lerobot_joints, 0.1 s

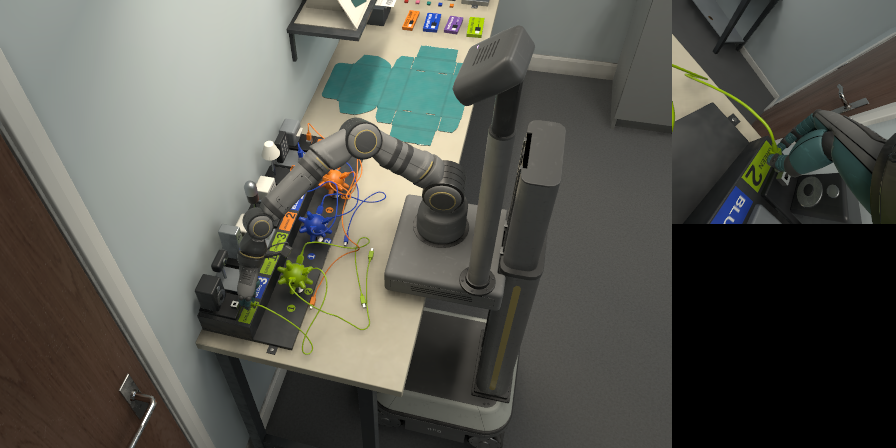R joints -5 46 43 81 -4 34 -59, 471 370 114, 14 0 -99, 2 100 0, 2, tips 15 29 104, 13 50 106, 6 38 53. Torso joints 573. Base. Camera -69 1160 1491, 22 -60 -77, -96 -27 -7
{"j1.pos": -4.9, "j2.pos": 46.3, "j3.pos": 42.9, "j4.pos": 81.2, "j5.pos": -4.2, "j6.pos": 33.8, "j7.pos": -58.6, "grip.pos": 3, "thumb_x.pos": 15.1, "thumb_y.pos": 29.2, "thumb_z.pos": 104.4, "index_x.pos": 13.1, "index_y.pos": 49.6, "index_z.pos": 105.6, "middle_x.pos": 5.7, "middle_y.pos": 38.1, "middle_z.pos": 52.7, "t1.pos": 572.6, "forward.pos": 0.0, "left.pos": 0.0, "turn_left.pos": 0.0}

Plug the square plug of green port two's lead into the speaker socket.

{"j1.pos": -5.4, "j2.pos": 49.3, "j3.pos": 42.6, "j4.pos": 77.5, "j5.pos": -4.6, "j6.pos": 35.6, "j7.pos": -59.9, "grip.pos": 0, "thumb_x.pos": 15.0, "thumb_y.pos": 37.6, "thumb_z.pos": 101.7, "index_x.pos": 15.1, "index_y.pos": 39.6, "index_z.pos": 102.6, "middle_x.pos": 5.7, "middle_y.pos": 38.1, "middle_z.pos": 52.6, "t1.pos": 572.6, "forward.pos": 0.1, "left.pos": -0.1, "turn_left.pos": 0.0}
